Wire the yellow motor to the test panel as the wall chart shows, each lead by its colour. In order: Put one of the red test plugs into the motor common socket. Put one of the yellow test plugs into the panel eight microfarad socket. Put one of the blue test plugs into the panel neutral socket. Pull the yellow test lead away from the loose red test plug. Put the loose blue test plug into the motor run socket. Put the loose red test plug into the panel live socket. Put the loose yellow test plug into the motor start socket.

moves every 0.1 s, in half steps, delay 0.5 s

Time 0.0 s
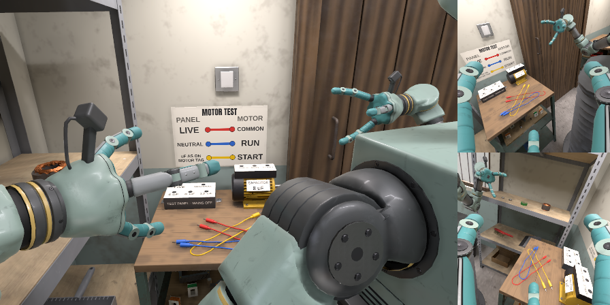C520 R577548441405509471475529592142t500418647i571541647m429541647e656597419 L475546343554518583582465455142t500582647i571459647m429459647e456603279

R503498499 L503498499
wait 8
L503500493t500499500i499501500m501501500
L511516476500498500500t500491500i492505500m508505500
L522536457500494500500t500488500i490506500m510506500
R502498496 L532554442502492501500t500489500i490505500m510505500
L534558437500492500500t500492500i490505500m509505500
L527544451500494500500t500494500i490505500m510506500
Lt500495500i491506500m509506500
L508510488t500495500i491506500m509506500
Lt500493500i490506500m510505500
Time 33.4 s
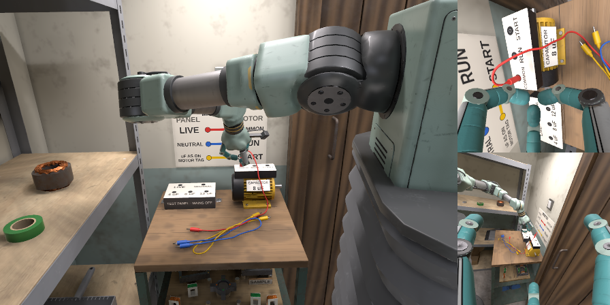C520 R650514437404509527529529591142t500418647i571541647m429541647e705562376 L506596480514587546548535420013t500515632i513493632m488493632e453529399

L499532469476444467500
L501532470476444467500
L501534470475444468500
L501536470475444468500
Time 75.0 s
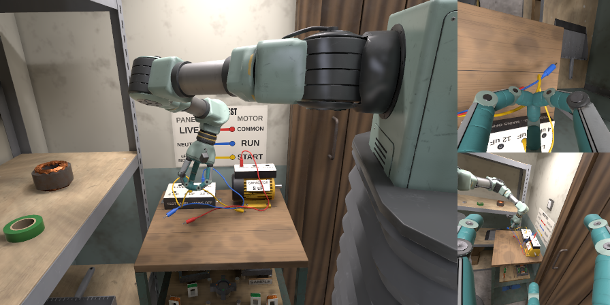C520 R650514437404509527529529591142t500418647i571541647m429541647e705562376 L466605450467591475428459444000t500504635i507496635m493496635e456520408

L522430477497508501500
L520444481497506501500
L516462485
hold
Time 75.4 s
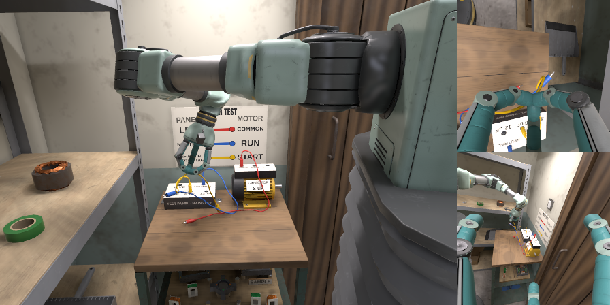C520 R650514437404509527529529591142t500418647i571541647m429541647e705562376 L467587446465591478423459451000t500504635i507496635m493496635e451516399

hold
L502496496500500500500
hold
hold
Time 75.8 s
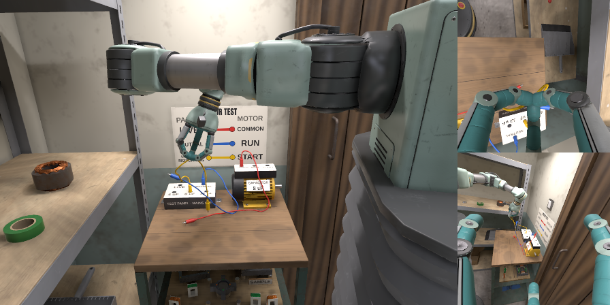C520 R650514437404509527529529591142t500418647i571541647m429541647e705562376 L469577443464591479421458455000t500504635i507496635m493496635e451514398

hold
hold
hold
hold
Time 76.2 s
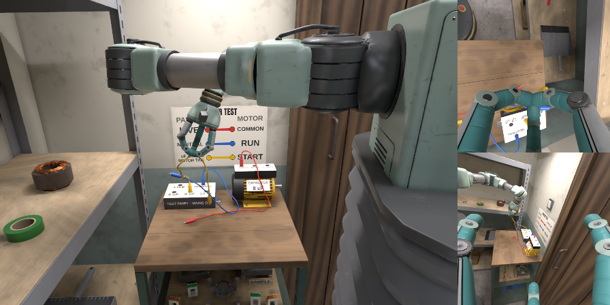C520 R650514437404509527529529591142t500418647i571541647m429541647e705562376 L470575442463591479421458455000t500504635i507496635m493496635e451514397

hold
L496496494496504503500
L490498489493508506500
L482500483484512510500
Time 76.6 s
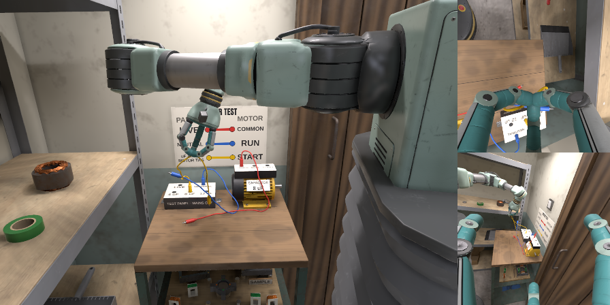C520 R650514437404509527529529591142t500418647i571541647m429541647e705562376 L470576442463591479421458455000t500504635i507496635m493496635e451514397

L475502477478516514500
L470512470471518515500
L463524465466520517500
L459542461466518515500
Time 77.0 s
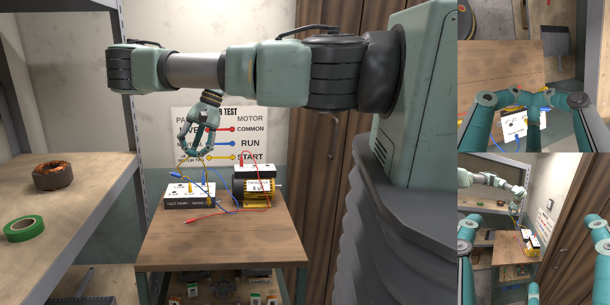C520 R650514437404509527529529591142t500418647i571541647m429541647e705562376 L470576442463591479421458456000t500504635i507496635m493496635e451514397

L458558458470516512500
L458570458474514508500
L461578460480512504500
L467582462484512501500
